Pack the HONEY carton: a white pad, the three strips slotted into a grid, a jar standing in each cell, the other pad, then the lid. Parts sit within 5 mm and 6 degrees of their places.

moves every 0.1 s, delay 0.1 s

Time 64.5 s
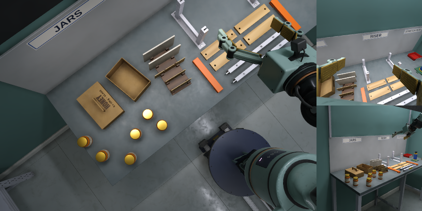C584 R568664328470554579595513527176e640526206

hold
R500498500
R500493500e500494500
R500487500e499486501
R500481500e499480501
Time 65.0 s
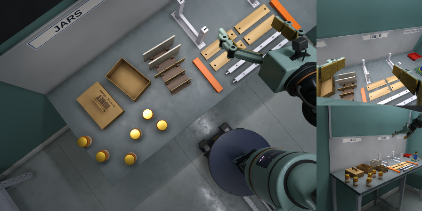C584 R568662328470554579595513527176e640525206

R500477500e502478498
R500473500e504478495
R500475500e503479497
R500479500e500479500
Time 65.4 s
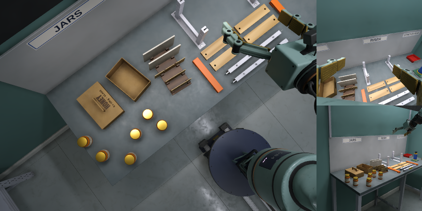C584 R568652328470554579595513527176e641516205

R499480500e499479501
R500479500e499479501
R500479500e499478501
R500479500e499478501
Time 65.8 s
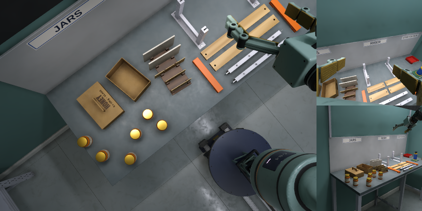C584 R568643328470554579595513527176e641507205

R500479500e500478500
R500477500e501479499
R500479500e499479501
R500479500e499478501
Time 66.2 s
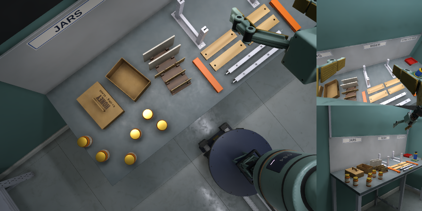C584 R568633328470554579595513527176e641498204

R500479500e499478501
R500481500e498479503
R499487500e495481506
R499494501e496490505
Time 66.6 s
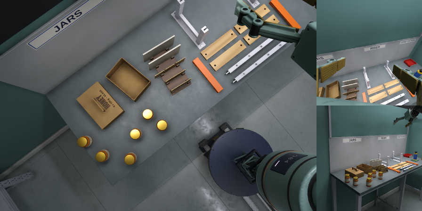C584 R568625328470554579595513527176e641488205

hold
hold
hold
hold
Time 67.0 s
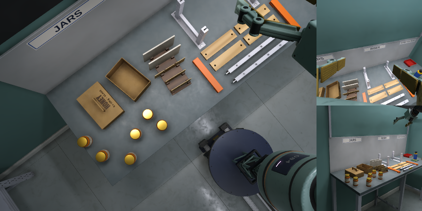C584 R567624328470554579595513527176e640486206

R494511501495501502460
R488524501490503504460
R482534504485505505460
R480537503483505506500
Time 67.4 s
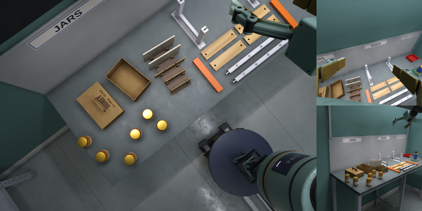C584 R563633329471562573596521520165e634487213

R479537502482505506460
R480537503483505506460
R479537503483506506460
R480537503483506506460
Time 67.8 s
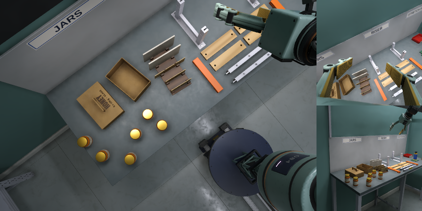C584 R555647330471574561595531507127e626489223

R480536503483506506460
R481535503483507506460
R480534502483507505460
R479534502483507505460
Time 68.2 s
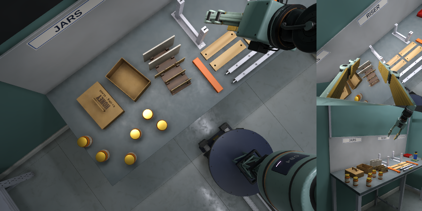C584 R547663332470585544591539488070e616495238

R479533503483508505461
R479532504483508506500
R479532503483508506500
R479532503484508506500
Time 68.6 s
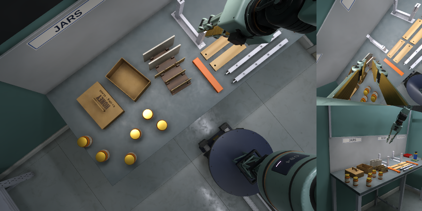C584 R538681333468592524585539464024e604506258

R480533503484508505500
R481533503484508505500
R481534504484508505500
R480534504484508506500
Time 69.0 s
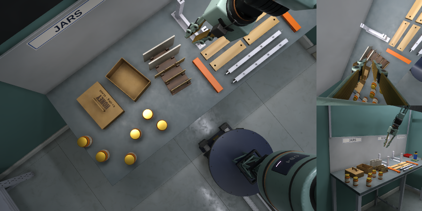C584 R530693334465593508578534447024e597514271

R480534504484508506500
R480534504484509506500
R480534503484509506500
R481535504484508505500
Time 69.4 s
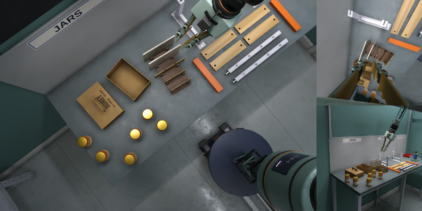C584 R521710335458590488567522429024e589534292

R482535504484508505500
R482535503484509506500
R483532503485508506500
R486527503488507505500
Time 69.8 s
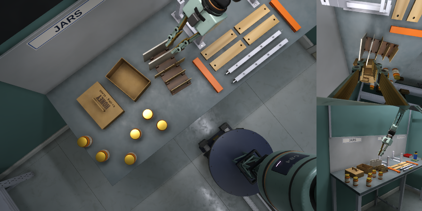C584 R514723336452584474558508419024e585548305

R491521502491505504500
R495514501494504503500
R498507501
hold
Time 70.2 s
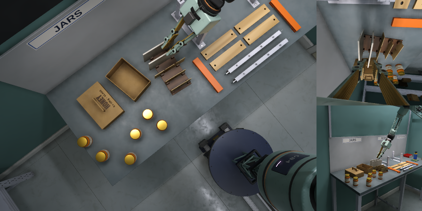C584 R511732337448578467553499415024e583561314

hold
hold
R497508498
R495516496
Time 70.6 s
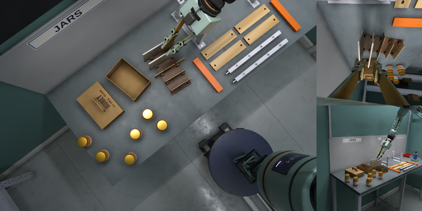C584 R510732337447578468553500415024e583563315

R493522495499500500500
R494521496499500500476
R496514498
R498507498
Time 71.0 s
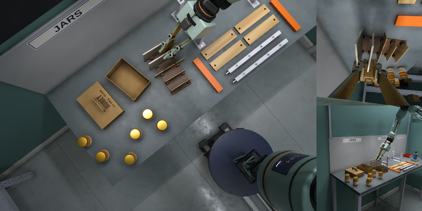C584 R508740335447578466553499415017e580568317

hold
hold
hold
hold
hold
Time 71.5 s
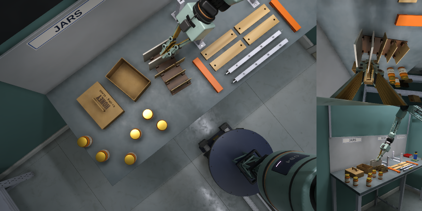C584 R508741335447578467553500415004e579569317

R499491500
R499481500
R501471500
R500468500500501500500
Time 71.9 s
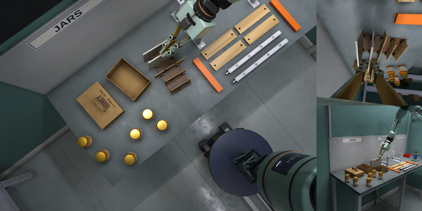C584 R508734335447578467552500415004e580564314

R497472498496506500500
R492480496492511500500
R487488494489514501500
R483491492489515501500
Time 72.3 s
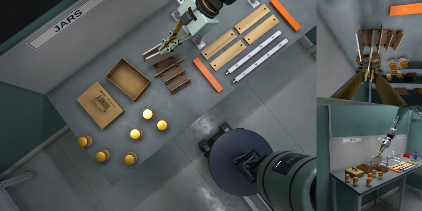C584 R505725334444576468542494410004e582558311

R482493490489516501500
R481495489489517501500
R481497489489517501500
R480498490489516501500
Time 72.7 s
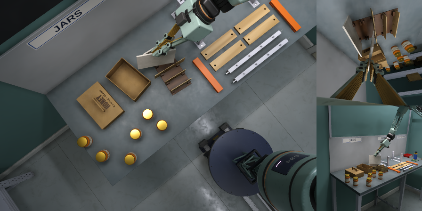C584 R498723330436571471519479404004e580557309

R480498490489516501500
R481498490489516501500
R481499489490516501500
R480500489490516501500
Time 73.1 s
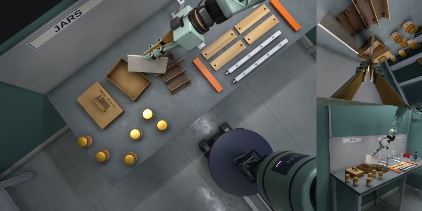C584 R489722325429567476497463407004e576557307

R481501489490516501500
R481501490489517501500
R481502490489517500500
R481503490490516500500
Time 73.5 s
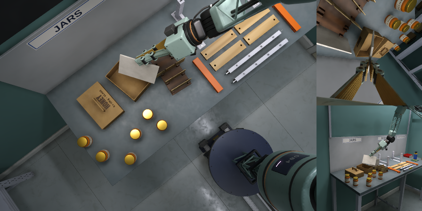C584 R481722321424563484475449418004e570558303

R481504489490516500500
R482506490490516501500
R484508491491515501500
R489510493492513500500
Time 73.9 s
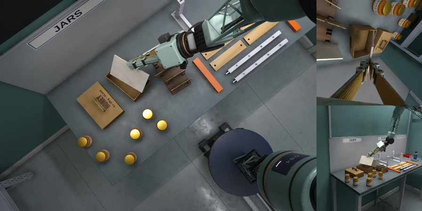C584 R473724316421561493458438434004e562559298

R493509496494510500500
R497507499496506500500
R499504500498503500500
hold
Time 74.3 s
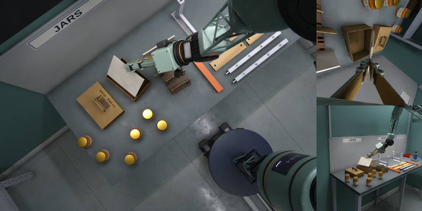C584 R470728315420561498450432446004e557562296

hold
hold
R500505499
R500511498
R498514500
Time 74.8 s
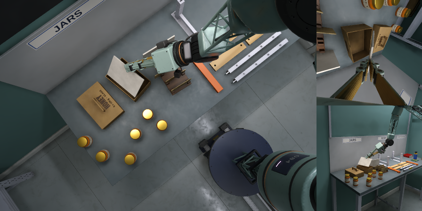C584 R470729315421561498450433446004e556563296

R496513501
R497511501
R499511500501500501500
R502517498503500503500
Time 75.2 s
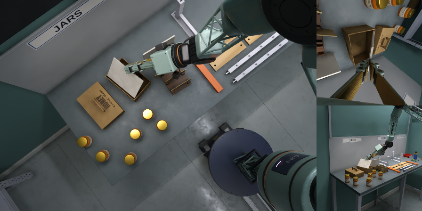C584 R469735315420560498450432446004e553569298

R502525496503500504500
R501529496
R500528497501500502500
R499519498
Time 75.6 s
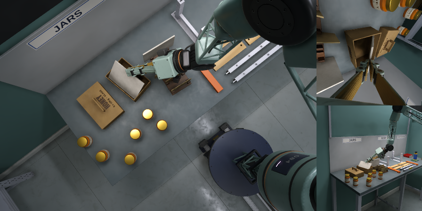C584 R470744314418557500453432444004e550578302

R499509499500500500510
R500503499500500499508
hold
hold
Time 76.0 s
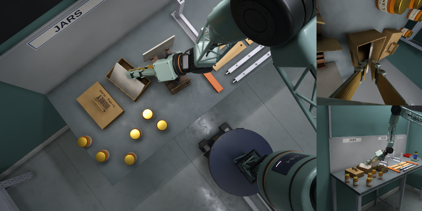C584 R469749313418557500454432443016e548584303

hold
hold
hold
R507489507
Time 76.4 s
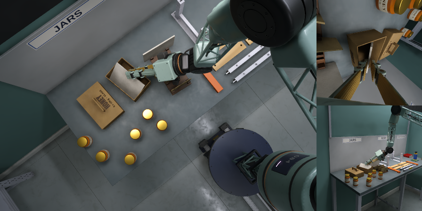C584 R469749313418557500453432443014e548584303

R513479514501499500508
R517479511504495500500
R516489502507489500500
R517495498509485500500
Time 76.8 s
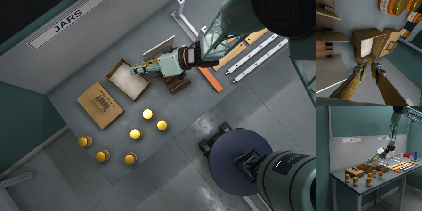C584 R475742317418557498456435438022e554578305

R521497498510484501500
R522498498510484501500
R522499497510484500500
R522499497510483500500
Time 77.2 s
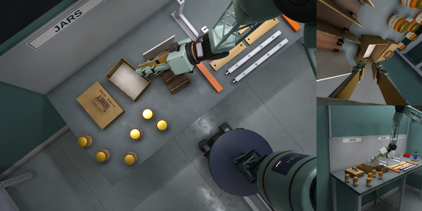C584 R483741316419558489472446421022e562576310

R522500497510483500500
R522501498510484500500
R522501497510484500500
R522501498510484500500
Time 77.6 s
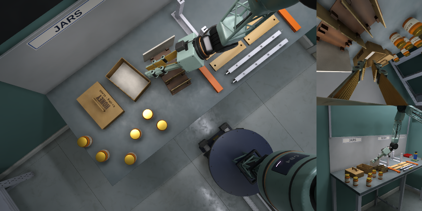C584 R493741314423560480492459409022e569574314

R522501498510483500500
R522501497510484500500
R522501497510484499500
R522502497510484499500
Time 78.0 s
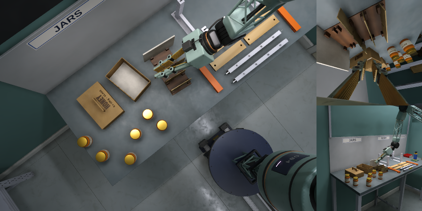C584 R502741313428563472514474404022e575572317

R521502497510484499500
R522503498511484500500
R521503498510484500500
R519505498509486499500
